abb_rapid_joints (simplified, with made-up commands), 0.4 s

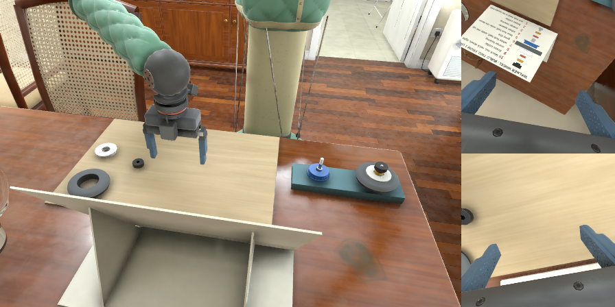R joints 82 45 -94 89 -96 79 -129, 860 -282 103, 0 0 -100, 10 99 0, 110. L joints 93 31 -69 83 88 -86 53, 934 74 512, 30 -33 -90, 5 94 -33, 110. Torso joints 682. Camera 1414 -126 578, -77 -5 -64, -7 100 1
T_ROB_R: MoveAbsJ [82.1,45.3,-94.4,89.2,-95.9,79.3,-129.3], v10, fine, tool0;
T_ROB_R: g_MoveTo 110.0;
T_ROB_L: MoveAbsJ [93.5,30.8,-69.0,83.4,87.5,-86.4,52.6], v10, fine, tool0;
T_ROB_L: g_MoveTo 110.0;
Set_torso [681.8];

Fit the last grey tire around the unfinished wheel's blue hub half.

T_ROB_R: MoveAbsJ [81.5,50.2,-94.7,84.6,-94.9,77.7,-138.8], v300, fine, tool0;
T_ROB_L: MoveAbsJ [93.4,30.8,-69.0,83.4,87.5,-86.3,52.6], v10, fine, tool0;
